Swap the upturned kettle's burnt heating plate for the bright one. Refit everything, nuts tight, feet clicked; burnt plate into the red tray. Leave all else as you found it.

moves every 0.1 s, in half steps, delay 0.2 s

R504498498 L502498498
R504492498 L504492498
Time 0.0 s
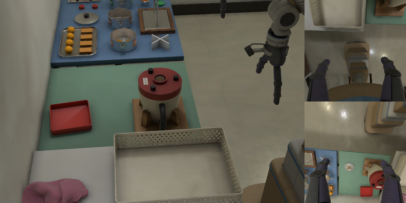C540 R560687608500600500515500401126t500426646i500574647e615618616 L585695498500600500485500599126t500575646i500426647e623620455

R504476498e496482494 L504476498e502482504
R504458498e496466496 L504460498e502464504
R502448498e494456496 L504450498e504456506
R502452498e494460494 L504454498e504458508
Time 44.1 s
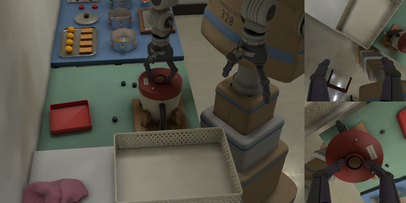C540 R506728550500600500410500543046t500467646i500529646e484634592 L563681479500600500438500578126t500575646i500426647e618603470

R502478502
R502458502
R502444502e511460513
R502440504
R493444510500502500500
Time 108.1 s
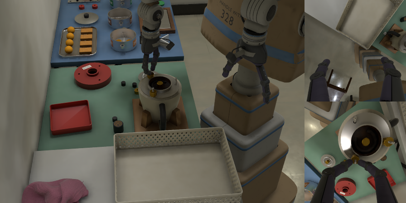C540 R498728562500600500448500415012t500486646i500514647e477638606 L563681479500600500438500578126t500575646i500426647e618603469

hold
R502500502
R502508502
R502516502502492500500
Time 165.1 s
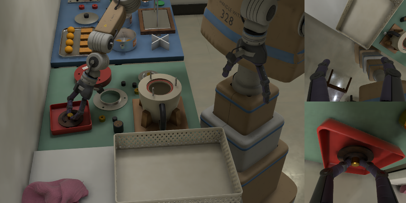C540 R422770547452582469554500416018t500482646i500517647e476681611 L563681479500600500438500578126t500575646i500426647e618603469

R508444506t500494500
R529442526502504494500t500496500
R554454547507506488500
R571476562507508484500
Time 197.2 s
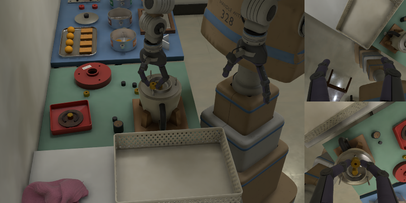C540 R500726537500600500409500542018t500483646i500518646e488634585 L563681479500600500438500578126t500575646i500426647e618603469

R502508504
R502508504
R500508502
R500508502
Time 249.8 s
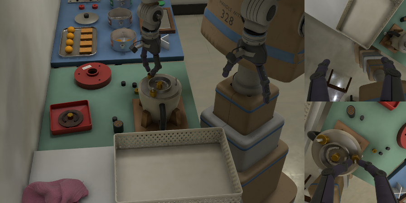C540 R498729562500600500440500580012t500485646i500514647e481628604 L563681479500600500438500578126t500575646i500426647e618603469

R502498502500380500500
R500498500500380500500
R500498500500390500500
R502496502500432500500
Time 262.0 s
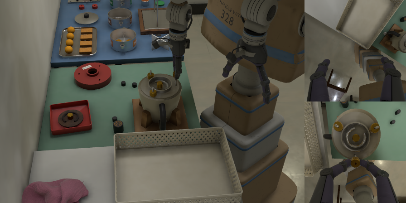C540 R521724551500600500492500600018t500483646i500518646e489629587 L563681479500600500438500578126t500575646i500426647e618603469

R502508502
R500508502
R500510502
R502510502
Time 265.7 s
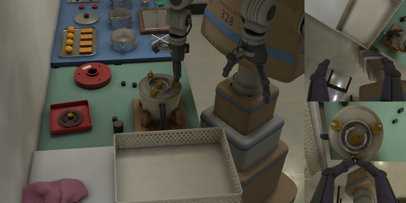C540 R520728551500600500492500600006t500488645i500511645e488632586 L563681479500600500438500578126t500575646i500426647e618603469

R502518502500508502500t500496502i500505503
R500514502500548502500i500503501
R500508500498590500500i500504503
R500508502498610500500i500505503e494516500
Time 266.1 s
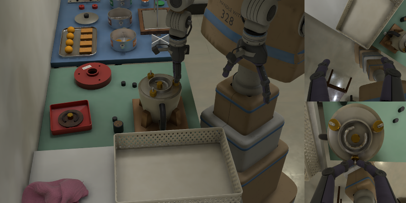C540 R521730552500600500494500600006t500488645i500511644e488633585 L563681479500600500438500578126t500575646i500426647e618603469

R500508502500616500500t500496502i500505504e496514498
R500508502500618500500i500506504e494518498
R500508502500618500500t500495502i500507504e494518498
R500510502500616500500t500495502i500508505e494518498
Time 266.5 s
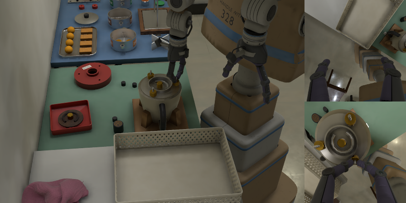C540 R521730552500600500555500584006t500488645i500511644e487635585 L563681479500600500438500578126t500575646i500426647e618603469

R500510502500618500500t500494502i500509505e496518498
R500510502500618500500i500510505e500502498
R498510504500618500500t500494502i500511505e502498498
R498510504500618502500i500512505e496510498
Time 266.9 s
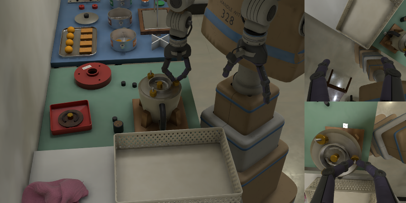C540 R521730551500600500599500512006t500487645i500510645e487637585 L563681479500600500438500578126t500575646i500426647e618603469

R498510504500618500500t500494502i500513506e496518498
R500510504500618500500t500494502i500514506e496516498
R500510504500616500500i500515506e502502496
R500510506500616500500t500494502i500517506e504500496
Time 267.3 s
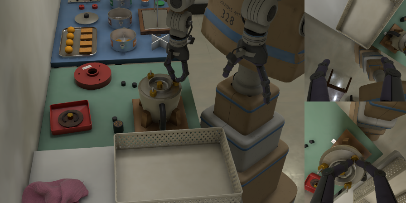C540 R521730551500600500572500431007t500486646i500510645e487637585 L564681478500600500438500578126t500575646i500426647e618603469

R500508506500610500500e500506498
R500500504500568500500t500501500i500518507e498506500
R500492504500516500500t500504499i500518506
R500492502500456500500t500505498i500518505
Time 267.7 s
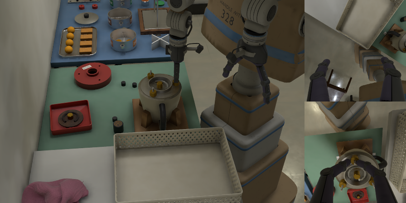C540 R520730551500600499494499400013t500481647i500510645e487636585 L563681479500600500438500578126t500575646i500426647e618603469

R502496502502408500500i500502500
R502496502502386500500i500491497
R502496502500380500500i500488496e506486500
R502498502500380500500i500491497
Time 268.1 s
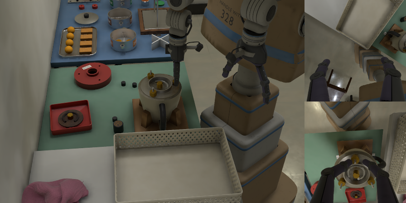C540 R520729551500600500499500400026t500484646i500527651e487635586 L563681478500600500437500578126t500575646i500426647e618603469

R500498502500380500500
R500498502500380500500
R502498502500382500500e504486500
R502498502500382500500
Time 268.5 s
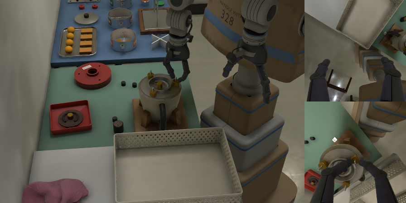C540 R521729551500600500577500437014t500485646i500516647e488633585 L563681479500600500438500578126t500575646i500426647e618603469

R500496502500382500500
R502498502500382500500
R502498504500384500500
R500498504500382500500
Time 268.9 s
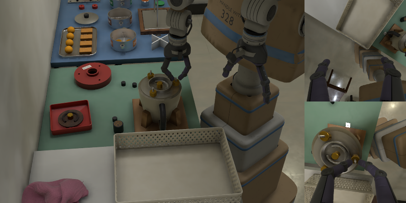C540 R520729551500600500598500521013t500485646i500515647e489630585 L563681479500600500438500578126t500575646i500426647e618603469

R500498502498382500500
R502498502498384500500
R502498502500384500500
R502498502500382500500e510486497
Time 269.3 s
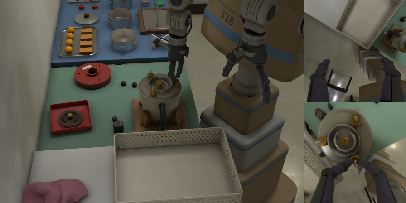C540 R520729551500600500534500594013t500485646i500515647e490629585 L563681479500600500438500578126t500575646i500426647e618603469

R500498502500382500500
R500496502500380502500
R502498502500382500500
R502498502500382500500
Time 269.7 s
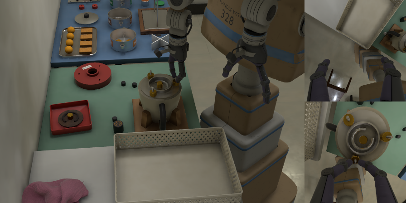C540 R520729551500600500449500586013t500485646i500515647e492626585 L563681479500600500438500578126t500575646i500426647e618603469

R500498502500384500500e508488500
R500498502500382500500
R502498502500382500500
R502496502500380500500e506488500
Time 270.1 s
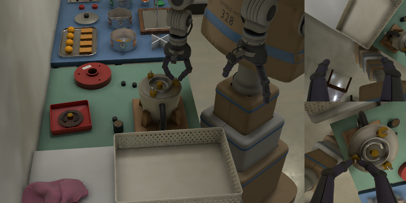C540 R520729551499600500401499515013t500485646i500515647e494624584 L563681479500600500437500578126t500575646i500426647e618603469

R500498502500390498500
R500498502500432500500
hold
hold
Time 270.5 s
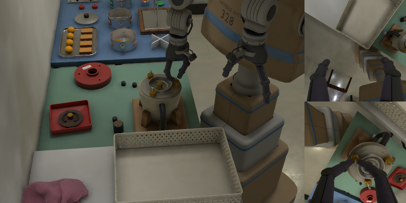C540 R520729551500600500425500434013t500485646i500515647e495622584 L563681479500600500438500578126t500575646i500426647e618603469

R502498504500500500500
R502500504
R502508502
R502516502500508498500
R500512502500550498500
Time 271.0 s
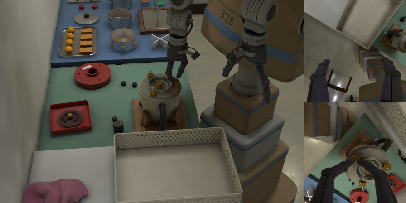C540 R520729552499600500433500426013t500485646i500515647e495622584 L563681479500600500438500578126t500575646i500426647e618603469

R502510504500594500500e492514496
R502508504500616500500t500503499i500496499e494516496
R504508504500618498500t500508497i500489496e490520497
R502508504500622498500t500512495i500482493e488522499
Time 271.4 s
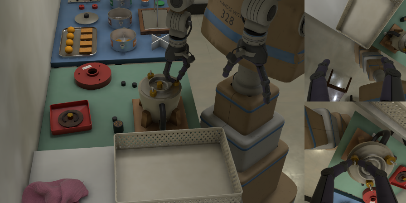C540 R520730551500600500416500446012t500485646i500513645e494624584 L563681478500600500438500578126t500575646i500426647e618603469

R504508504500622498500e490522497
R504508504500618500500e490520497
R504508502500620500500e490524495
R504508502500620498500e490522497
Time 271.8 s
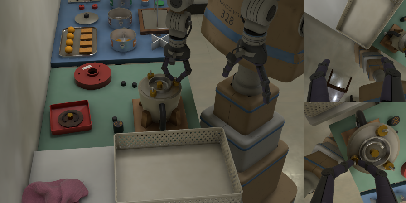C540 R520730551500600500408500540009t500488644i500513645e492626584 L563681479500600500437500578126t500575646i500426647e618603469

R504508502500622498500e490520499
R504508502500622500500e490522497
R504508500500618500500e490520497
R502508500498620500500e492520498
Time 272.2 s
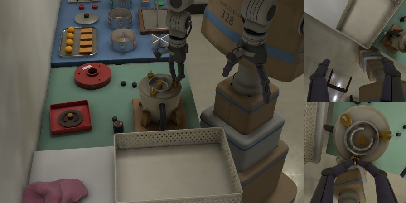C540 R520730552500600500464500593009t500488644i500513645e491629585 L563681479500600500438500578126t500575646i500426647e618603469

R502508500498622500500e492520498
R502508500500620500500e492520498
R500508500500622500500e492520498
R500508500500620500500e490522499
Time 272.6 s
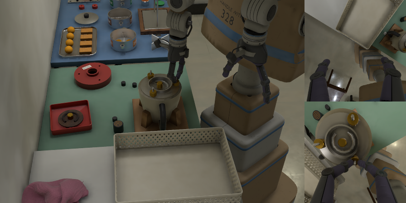C540 R521730552500600500559500581009t500488644i500513645e489631585 L563681479500600500438500578126t500575646i500426647e618603469

R500508500498622500500e492520500
R500508502498618500500e494518500
R500508502500618500500e494520498
R498508502500620500500e494520498
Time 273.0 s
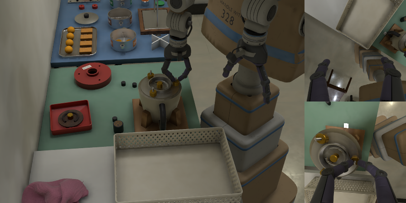C540 R521730552500600500600500504009t500488644i500513645e488634585 L564681479500600500438500578126t500575646i500426647e618603469

R498508502500620500500e496518498
R498508504500620500500
R498508504500620500500
R500508504500620500500
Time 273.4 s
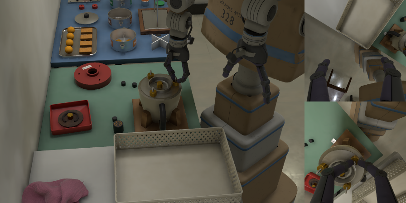C540 R521730551500600500574500433009t500488644i500513645e487636585 L563681478500600500437500578126t500575646i500426647e618603469

R500508504500610500500e494514500
R500498506500568500500e502496500
R500490506500518500500e506480502
R502488506500456500500e508470504
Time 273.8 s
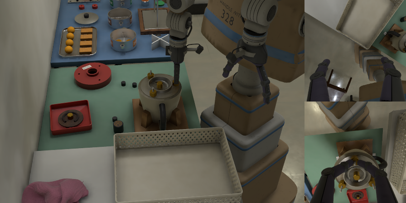C540 R521730551500600500486500401009t500487644i500513645e486639585 L563681478500600500437500578126t500575646i500426647e618603469

R502490504500408500500t500508497i500484493
R502494504500386500500t500504499i500494497
R500496504500382500500t500497502i500503502
R500496502500382500500i500505502e508486498
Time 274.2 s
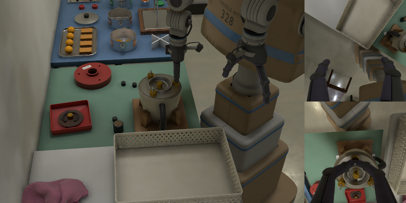C540 R521729551500600500510500401001t500490644i500508644e487634586 L563681479500600500438500578126t500575646i500426647e618603469

R500496502500382502500t500497501
R502498502500382500500
R502498502500384500500t500498501i500502501
R500498502500382500500
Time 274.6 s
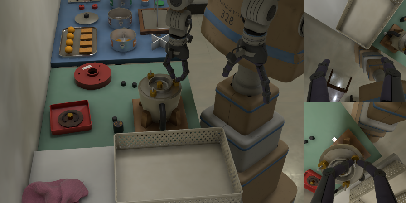C540 R520729551500600500578500437006t500488645i500511646e489632585 L563681479500600500438500578126t500575646i500426647e618603469

R500498502500382500500i500501500
R502498502500384500500t500499500
R502498502500382500500
R502498502500380500500
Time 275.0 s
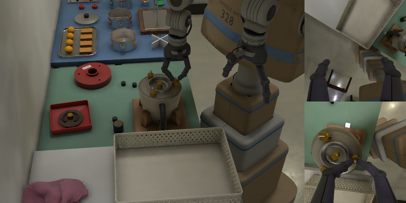C540 R520729551500600500595500531011t500486646i500514647e489631585 L563681479500600500438500578126t500575646i500426647e618603469

R502498502498380500500e508490498
R500498502498382500500
R500498502500382500500
R502498502500382500500e508488498
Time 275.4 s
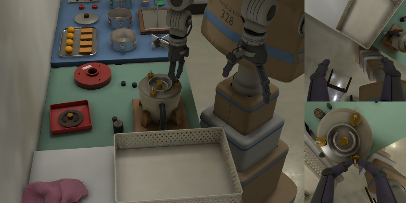C540 R521729551500600500536500593012t500485646i500514647e490629585 L563681479500600500438500578126t500575646i500426647e618603469

R502498502500382500500
R502496502500382500500
R500496502498382500500
R500498504498382500500e508488500
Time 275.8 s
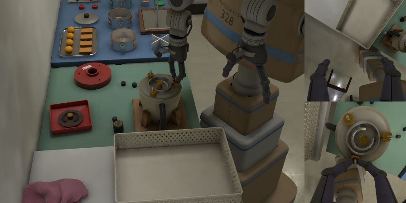C540 R521729551500600500450500586012t500485646i500514647e492626585 L563681479500600500438500578126t500575646i500426647e618603469

R502498502500384500500
R502498502500384500500
R500498502500382500500
R500498502500382500500e508488498
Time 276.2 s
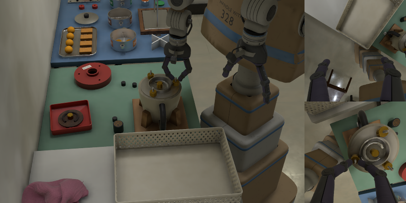C540 R521729552500600500401500515012t500485646i500514647e494623584 L563681479500600500438500578126t500575646i500426647e618603469

R500498502500390500500
R502498502500432500500
R502498504500474500500
hold
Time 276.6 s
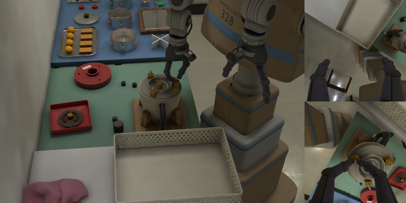C540 R520729551500600500424500435012t500485646i500514647e496621584 L563681479500600500438500578126t500575646i500426647e618603469

hold
R500508502
R500516500500508500500
R502514502500550500500
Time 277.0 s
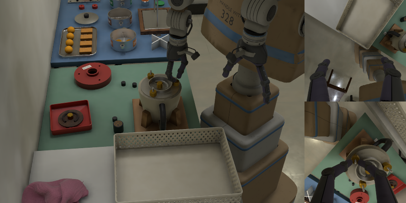C540 R521729552500600500433500426012t500485646i500514647e496621584 L563681479500600500438500578126t500575646i500426647e618603469

R504510504500594498500i500502502
R502510504500612498500t500504499i500499501e490518497
R502510502500618498500t500509497i500491498e492518496
R504510502500620500500t500513494i500485494e490522495
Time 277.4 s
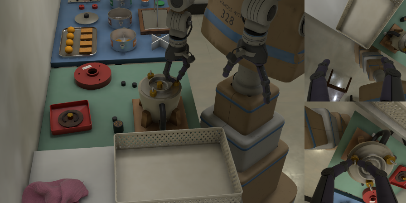C540 R520730551500600500411499455011t500485646i500513645e495623584 L564681479500600500438500578126t500575646i500426647e618603469

R504510502500618500500i500485494e488522497
R500508502500620500500t500509496i500488495e488520499
R500508504500620500500i500489496e488520499
R500508504500622500500e490520497
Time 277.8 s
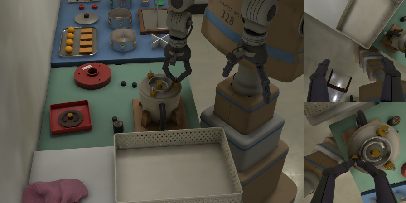C540 R521730551500600500409500540003t500489644i500509643e493626584 L564681479500600500438500578126t500575646i500426647e618603469

R500508504500620500500i500488496e490520497
R502508504500620500500e492522496
R502508504500620500500e494520496
R502508502500622500500e494518496
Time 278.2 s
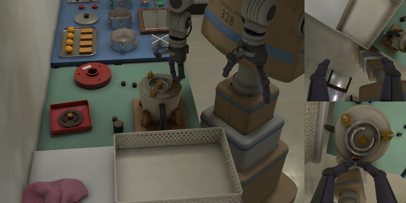C540 R520730551500600500464500593003t500489644i500509643e491628585 L563681478500600500437500578126t500575646i500426647e618603469

R502508502502620500500
R502508502502620498500
R502508502500622498500i500489496
R502508502500620500500e494518498
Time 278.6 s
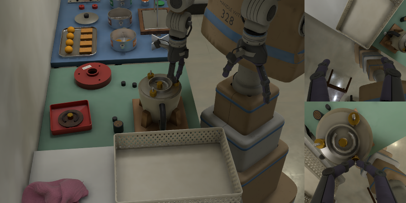C540 R520730551500600499549501587003t500489644i500509643e490631585 L563681479500600500438500578126t500575646i500426647e618603469

R502508502500620500500e496516496
R502508500500620500500t500508497i500490497e494518496
R502508500500620498500e494520498
R502508500500618498500
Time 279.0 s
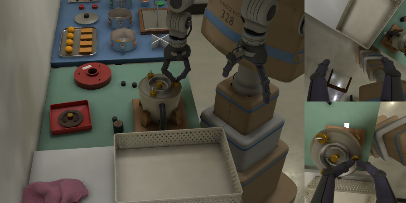C540 R520730552500600500600501505003t500489644i500509643e488633585 L563681479500600500438500578126t500575646i500426647e618603469

R500508500500618498500i500491497
R500508500500620500500
R500508500500618500500t500507498i500493498e494520498
R500508502498620500500t500506498e496514500
